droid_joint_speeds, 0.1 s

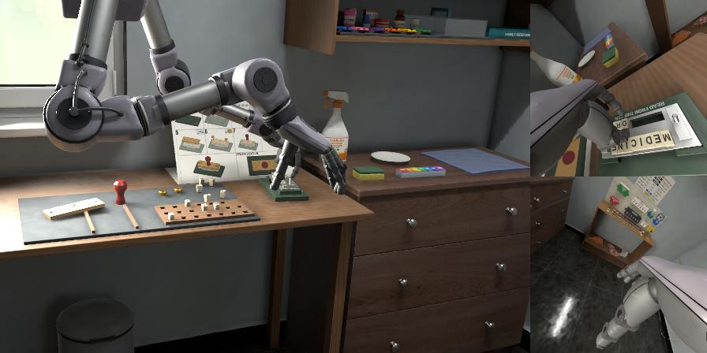R joints -19 28 129 16 -71 18, 385 -348 1072, 0 0 -100, 100 0 0, 96, tips 15 -12 123, 26 105 124, 5 106 125, -16 106 122, -40 102 103. L joints 12 14 56 0 -34 25, 511 444 853, 0 0 -100, -92 -39 0, 12, tips 16 -28 124, 22 -65 126, 5 -45 62, -12 -43 56, -28 -40 51. Torso joints 668. Base. Camera 127 -1410 1413, 16 94 -29, 99 -15 6

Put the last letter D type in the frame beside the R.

[-0.01, 0.00, 0.00, 0.00, 0.00, 0.00, 0.00, 0.000, 0.000, 0.000, 0.000, 0.000, 0.000, 0.000, 0.000, 0.000, 0.000, 0.000, 0.000, 0.000, 0.000, 0.000, -0.25, 0.05, 0.53, 0.04, -0.29, 0.05, 0.85, 0.000, 0.000, 0.000, 0.000, 0.000, 0.000, 0.000, 0.000, 0.000, 0.000, 0.000, 0.000, 0.000, 0.000, 0.000, 0.000, 0.000, 0.000, 0.00]
